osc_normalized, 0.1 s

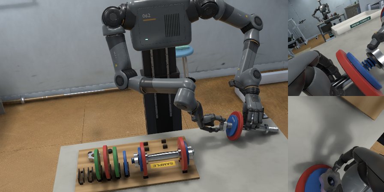R 440 183 919, 5 96 -29, -42 -24 -88, 24, tips 16 18 123, 26 72 125, 6 45 63, -14 42 57. L 445 301 899, 17 -26 -95, -99 -3 -17, 23, tips 17 -27 123, 25 -67 125, 6 -68 124, -14 -67 121. Base. Camera 1741 -214 1775, -89 5 -46, 11 99 -9

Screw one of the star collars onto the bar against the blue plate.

[0.000, 0.001, 0.002, 0.000, 0.000, 0.000, 0.78, -0.028, -0.123, 0.028, 0.009, 0.122, 0.037, 0.000, 0.000, 0.000, 0.000, 0.000, 0.000, 0.000, 0.000, 0.000, 0.000, 0.000, 0.000, 0.84, 0.000, 0.000, 0.000, 0.000, 0.000, 0.000, 0.000, 0.000, 0.000, 0.000, 0.000, 0.000, 0.000, 0.000, 0.000]
